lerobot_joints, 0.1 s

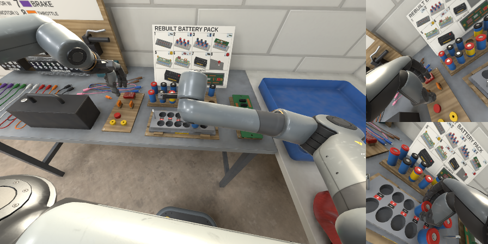R joints 65 34 -68 116 37 -92 84, 522 59 80, 0 -1 -100, 100 9 0, 24, tips 17 27 123, 25 67 124, 6 68 124, -14 42 57. L joints 57 109 -53 115 -92 55 -144, 514 325 163, 0 0 -100, -100 -9 0, 38, tips 17 -19 124, 26 -73 125, 6 -74 124, -13 -41 67. Torso joints 547. Base. Head 9 52. Camera 125 12 496, 61 10 -78, 16 -99 0
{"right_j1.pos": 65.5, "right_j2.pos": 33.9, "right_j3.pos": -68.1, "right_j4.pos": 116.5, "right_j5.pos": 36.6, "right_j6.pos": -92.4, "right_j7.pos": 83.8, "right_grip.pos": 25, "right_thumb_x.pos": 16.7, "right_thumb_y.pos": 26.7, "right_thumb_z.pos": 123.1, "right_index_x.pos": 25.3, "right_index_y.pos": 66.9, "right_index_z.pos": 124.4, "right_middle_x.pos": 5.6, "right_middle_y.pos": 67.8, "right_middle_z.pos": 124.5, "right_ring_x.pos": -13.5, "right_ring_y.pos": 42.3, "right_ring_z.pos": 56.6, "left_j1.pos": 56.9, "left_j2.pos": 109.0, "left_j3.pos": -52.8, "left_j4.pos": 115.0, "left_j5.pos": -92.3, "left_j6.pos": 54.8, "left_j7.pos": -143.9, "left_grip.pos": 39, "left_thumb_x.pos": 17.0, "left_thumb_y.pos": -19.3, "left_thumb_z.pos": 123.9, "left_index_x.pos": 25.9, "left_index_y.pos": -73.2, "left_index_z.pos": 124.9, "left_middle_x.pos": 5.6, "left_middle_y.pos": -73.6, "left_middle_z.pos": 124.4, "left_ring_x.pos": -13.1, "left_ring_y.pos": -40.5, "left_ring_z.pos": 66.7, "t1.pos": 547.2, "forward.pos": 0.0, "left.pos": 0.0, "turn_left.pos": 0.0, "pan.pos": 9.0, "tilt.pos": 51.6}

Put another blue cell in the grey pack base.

{"right_j1.pos": 65.5, "right_j2.pos": 33.9, "right_j3.pos": -68.0, "right_j4.pos": 116.5, "right_j5.pos": 36.7, "right_j6.pos": -92.4, "right_j7.pos": 83.7, "right_grip.pos": 10, "right_thumb_x.pos": 18.1, "right_thumb_y.pos": 37.3, "right_thumb_z.pos": 120.2, "right_index_x.pos": 24.8, "right_index_y.pos": 62.1, "right_index_z.pos": 123.0, "right_middle_x.pos": 5.6, "right_middle_y.pos": 61.9, "right_middle_z.pos": 122.6, "right_ring_x.pos": -13.4, "right_ring_y.pos": 42.3, "right_ring_z.pos": 56.5, "left_j1.pos": 57.1, "left_j2.pos": 107.0, "left_j3.pos": -52.6, "left_j4.pos": 114.2, "left_j5.pos": -93.7, "left_j6.pos": 55.8, "left_j7.pos": -143.0, "left_grip.pos": 40, "left_thumb_x.pos": 17.1, "left_thumb_y.pos": -18.9, "left_thumb_z.pos": 124.0, "left_index_x.pos": 26.1, "left_index_y.pos": -73.4, "left_index_z.pos": 124.9, "left_middle_x.pos": 5.6, "left_middle_y.pos": -73.9, "left_middle_z.pos": 124.5, "left_ring_x.pos": -13.1, "left_ring_y.pos": -40.4, "left_ring_z.pos": 67.1, "t1.pos": 547.2, "forward.pos": 0.0, "left.pos": 0.0, "turn_left.pos": 0.0, "pan.pos": 9.0, "tilt.pos": 51.6}
